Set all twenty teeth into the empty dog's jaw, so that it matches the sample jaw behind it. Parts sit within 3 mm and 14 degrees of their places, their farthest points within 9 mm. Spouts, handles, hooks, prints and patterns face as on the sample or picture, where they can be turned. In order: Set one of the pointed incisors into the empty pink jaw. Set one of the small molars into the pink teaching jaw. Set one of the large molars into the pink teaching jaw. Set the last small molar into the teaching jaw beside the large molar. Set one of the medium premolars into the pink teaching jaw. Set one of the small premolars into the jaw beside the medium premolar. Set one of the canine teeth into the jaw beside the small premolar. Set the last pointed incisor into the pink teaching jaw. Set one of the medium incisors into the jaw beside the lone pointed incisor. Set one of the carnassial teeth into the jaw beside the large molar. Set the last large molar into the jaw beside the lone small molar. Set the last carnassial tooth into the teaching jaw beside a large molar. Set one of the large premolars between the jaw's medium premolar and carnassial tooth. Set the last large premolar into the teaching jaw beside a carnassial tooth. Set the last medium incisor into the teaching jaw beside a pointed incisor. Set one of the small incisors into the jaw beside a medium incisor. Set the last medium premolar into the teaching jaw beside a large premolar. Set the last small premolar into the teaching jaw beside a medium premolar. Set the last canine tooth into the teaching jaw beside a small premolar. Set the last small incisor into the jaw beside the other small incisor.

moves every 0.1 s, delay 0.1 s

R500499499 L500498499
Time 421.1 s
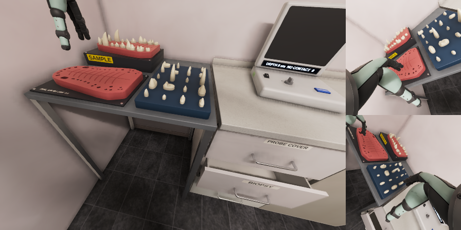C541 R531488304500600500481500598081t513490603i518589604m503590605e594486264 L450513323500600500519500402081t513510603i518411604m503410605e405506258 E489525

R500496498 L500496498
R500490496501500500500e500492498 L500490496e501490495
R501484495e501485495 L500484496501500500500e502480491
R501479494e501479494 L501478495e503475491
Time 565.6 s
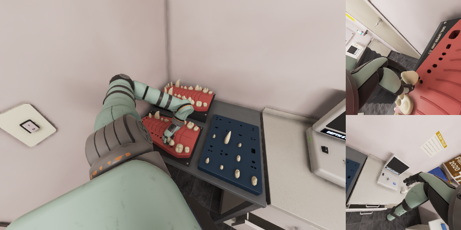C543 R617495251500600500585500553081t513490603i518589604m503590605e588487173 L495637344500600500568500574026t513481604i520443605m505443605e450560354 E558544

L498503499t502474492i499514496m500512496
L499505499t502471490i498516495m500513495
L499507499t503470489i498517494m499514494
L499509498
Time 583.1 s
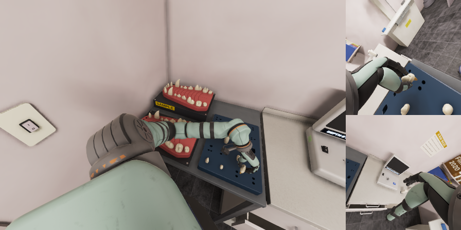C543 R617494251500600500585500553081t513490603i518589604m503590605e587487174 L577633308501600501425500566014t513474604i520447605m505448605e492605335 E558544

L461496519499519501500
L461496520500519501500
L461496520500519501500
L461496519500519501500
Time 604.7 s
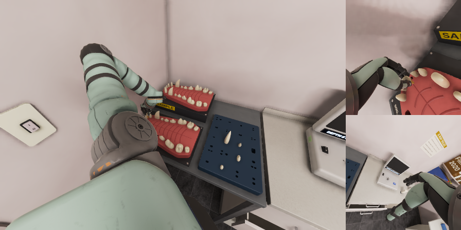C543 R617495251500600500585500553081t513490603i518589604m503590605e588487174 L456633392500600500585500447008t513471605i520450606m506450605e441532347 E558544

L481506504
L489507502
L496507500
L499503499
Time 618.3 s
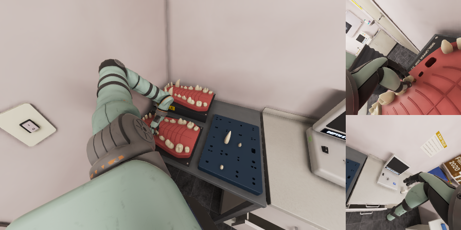C543 R617495251500600500585500553081t513490603i518589604m503590605e588487174 L475641362500600500550500587009t512473604i520451605m505451606e447546353 E558544

L499510498t502481493
L500508498
L499506498
hold
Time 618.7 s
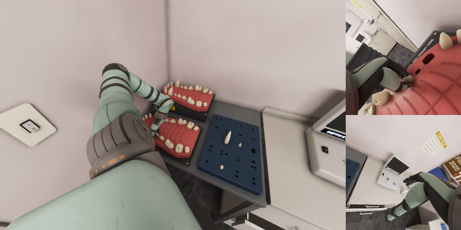C543 R617495251500600500585500553081t513490603i518589604m503590605e588487174 L475645362500600500550500587009t512473604i520451606m506451606e448549354 E558544

L500504499
hold
hold
L500503499t501490497i499504498m500505498
L500502499t501500500i500501500m500501500
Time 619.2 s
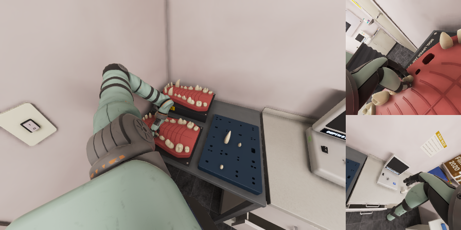C543 R617495251500600500585500553081t513490603i518589604m503590605e588487174 L475646362500600500550500587010t512473604i520451605m506451605e448549354 E558544

L500501499t500501500i500499500m500499500
L500499499t500501500i500498500m500498500
Lt500502500i500497500m500497500
L500497499t500502500i500497500m500497500
L499492499t500507500i500492500m500492500
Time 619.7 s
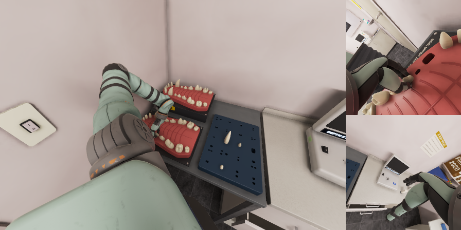C543 R617495251500600500585500553081t513490603i518589604m503590605e588487174 L475645361500600500550500587014t512475605i520449605m506448605e448549354 E558544

L500486498t500505500m500494500
L504479496500498500500t501502500i500496500
L509476493500495500500
L519478487500489500500
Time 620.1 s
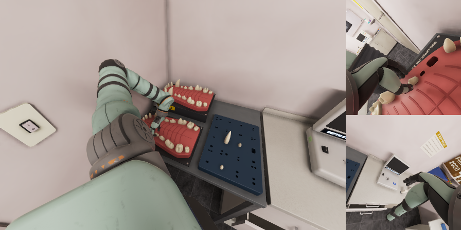C543 R617495251500600500585500553081t513490603i518589604m503590605e588487173 L476639361500600500548500588025t512480605i520442605m506442605e447546353 E558544

L528483483500484500500
L532490481500482500500
L533494480500481500500
L534496480500481499500
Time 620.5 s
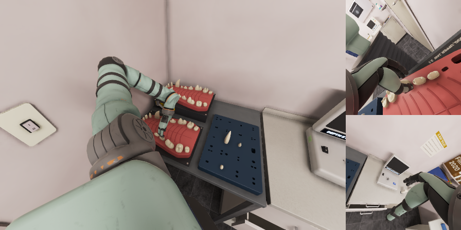C543 R617495251500600500585500553081t513490603i518589604m503590605e588487174 L489633354499600501526499597025t513479605i520443605m506442605e447543353 E558544

L534498479499481499500
L533500479499481499500
L533500479500481499500
L534501479500481499500e508507503
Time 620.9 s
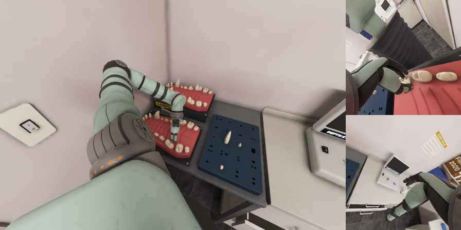C543 R617495251500600500585500553081t513490603i518589604m503590605e588487173 L504633346500600500497500600025t513479605i520443605m506442605e449547354 E558544

L534502479500481499500
L533502480500481499500
L534501480500481499500
L534501480500481499500
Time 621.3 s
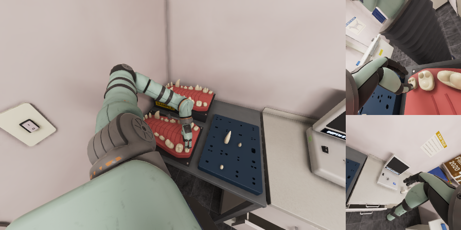C543 R617494251500600500585500553081t513490603i518589604m503590605e588487174 L519634337499600500469500595025t513479605i520443605m506442605e453551355 E558544

L533502479500480499500
L533502479500480499500
L533502479500481499500
L534502479500481499500
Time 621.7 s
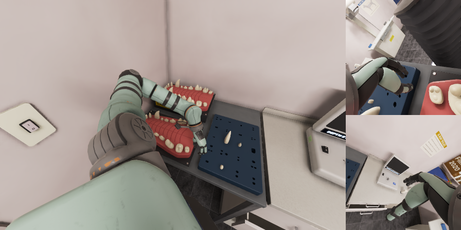C543 R617494251500600500585500553081t513490603i518589604m503590605e588487174 L534636329499600500442500582025t513479605i520443605m506442605e459556357 E558544

L534503479500481499500
L533504479500481499500
L533504480501482499500
L532506481501483499500
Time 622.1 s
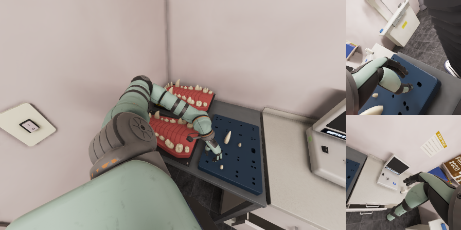C543 R617494251500600500585500553081t513490603i518589604m503590605e587487174 L549638321499600500421500562025t513479605i520443605m506442605e468563358 E558544

L529508482500483499500
L522511486500487499500e511535490
L514514491501492499500e503538487
L506513496501496499500e499528489
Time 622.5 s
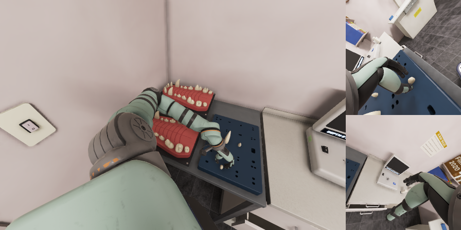C543 R617495251500600500585500553081t513490603i518589604m503590605e587487174 L560642314499600500410500544025t513479605i520443605m506442605e476575355 E558544

L501510498e498516493
L499505499e499508496
L499502499
hold
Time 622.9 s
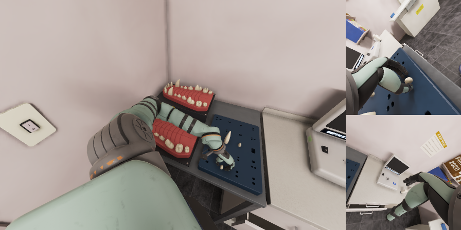C543 R617495251500600500585500553081t513490603i518589604m503590605e587487174 L561647314500600500409500542025t513479605i520443605m506442605e476583352 E558544

hold
L500500500t500497500i500503500m500503500
L500501500t500494500i500505500m500505500e499506497
L500501500i500505500m500505500
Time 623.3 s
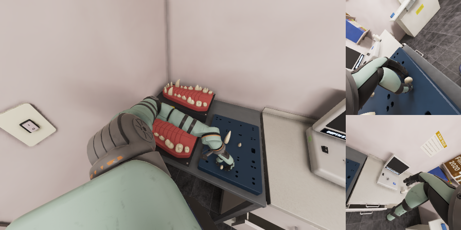C543 R617495251500600500585500553081t513490603i518589604m503590605e587487174 L561647314500600500409500542022t513478605i520444605m506443605e476584352 E558544

Lt500495500i500505500m500506500
L499499499t500495500i500505500m500506500
Lt500495500i500506500m500506500
Lt499500500i500506500m500506500
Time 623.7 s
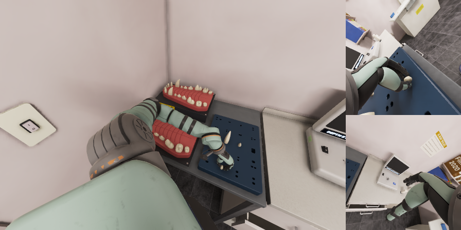C543 R617495251500600500585500553081t513490603i518589604m503590605e587487174 L561648314500600500409500542011t513473605i521449606m506450606e475585351 E558544

Lt500496499i499502499m499502499
Lt501491497i499502498m499503498
hold
Lt501489497i499504499m500504498
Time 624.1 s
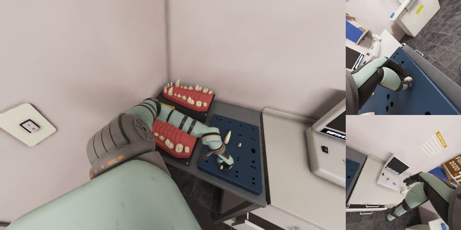C543 R617495251500600500585500553081t513490603i518589604m503590605e587487174 L561648314500600500409500542009t513473605i520451605m505451606e475585351 E558544

L499498499t501491498
L499493499
L499487499e498499500
L498480500e495499500
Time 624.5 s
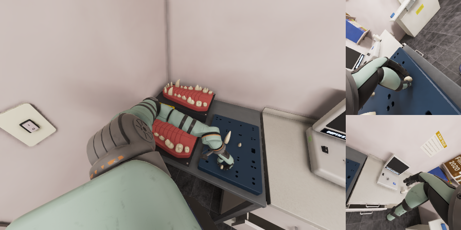C543 R617495251500600500585500553081t513490603i518589604m503590605e587487174 L561646314500600500409500542009t513472605i520451606m506451606e475585351 E558544

L495475502500502500500e492496502
L483477508500508500500e483490504
L471482515500514500500e473482506
L464486519500517500500
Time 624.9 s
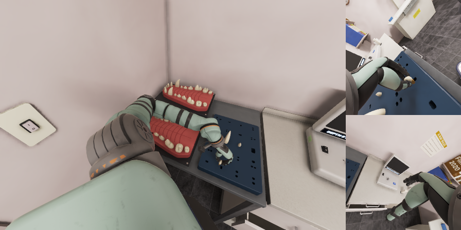C543 R617495251500600500585500553081t513490603i518589604m503590605e587487174 L556637317500600500413500549009t513472605i520451606m506451606e470582352 E558544

L462490520500518500500
L461492521500518501500
L462494521500519501500
L462495521500519500500
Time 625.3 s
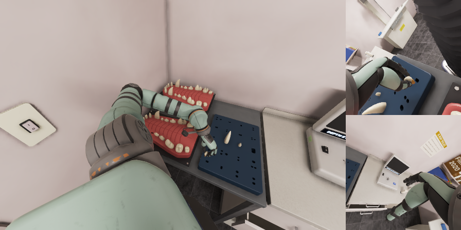C543 R617494251500600500585500553081t513490603i518589604m503590605e588487173 L540633326500600500430500571009t513472605i520451606m506451606e458570354 E558544

L462495521500519501500
L461495521500519501500
L461495521500518501500
L461496521500518501500
